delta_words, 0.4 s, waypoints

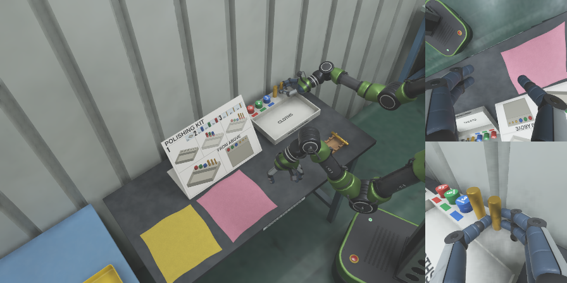R 248 1395 1419, -89 40 24, 25 -3 97, 12, tips 0 -15 145, 12 14 146, -12 14 147. L 177 1260 790, 0 100 0, -99 0 -13, 76, tips 0 47 146, 12 -46 147, -12 -46 147. Base. Camera 2321, -6 78 62, 100 8 0

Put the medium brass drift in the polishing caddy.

R down 1 tipaway 0 open 5t500497500i500504500m500503500 L right 0 open 1t500500500i500500500m500500500 B500500500
